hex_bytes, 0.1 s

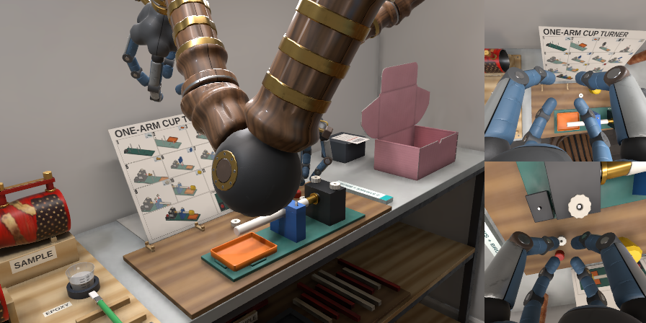R 142 418 1097, 0 100 -1, -95 0 32, 35, tips 0 -27 179, 27 0 179, 0 27 178, -27 0 179. L -174 125 920, -23 82 52, 16 -50 85, 53, tips 0 37 179, 36 0 179, 0 -36 179, -37 0 179. Base. Camera 515, -2 32 95, 100 5 0

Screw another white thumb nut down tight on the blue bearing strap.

7DA80187D800800800D1D800800800800800800800800800800800800800800800800800800B9D800800800800800800800800800800800800800800800
